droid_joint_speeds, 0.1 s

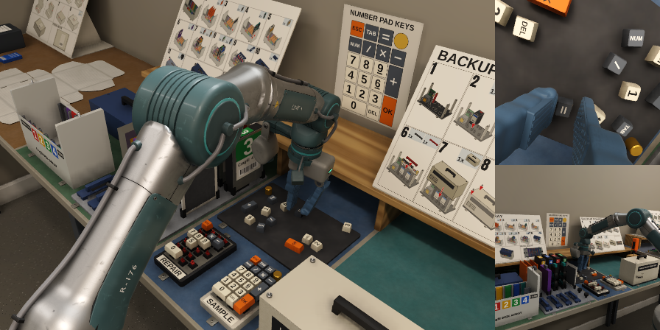R joints -17 45 73 8 62 -5, 663 222 39, -3 11 -99, -31 94 12, 21. Torso joints 41. Base. Camera 73 -344 699, 52 64 -57, 78 -63 0

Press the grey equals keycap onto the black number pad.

[0.00, 0.06, 0.04, 0.01, -0.10, -0.01, 0.77, 0.000, 0.000, 0.000, 0.00]
